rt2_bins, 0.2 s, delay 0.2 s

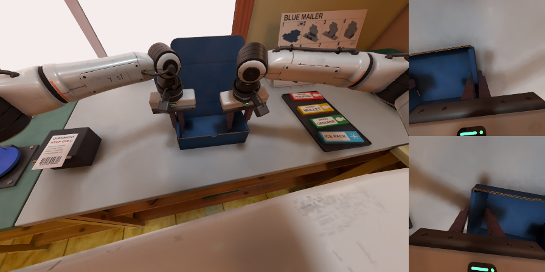R 451 -222 27, 16 -13 -98, 10 99 -12, 47. L 480 -3 15, 1 0 -100, 10 100 0, 8. Base. Head -14 54. Camera 141 -17 426, 57 -14 -81, -23 -97 0

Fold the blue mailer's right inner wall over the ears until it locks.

0 128 125 128 133 127 128 216 128 128 128 128 128 128 255 128 128 128 128 128
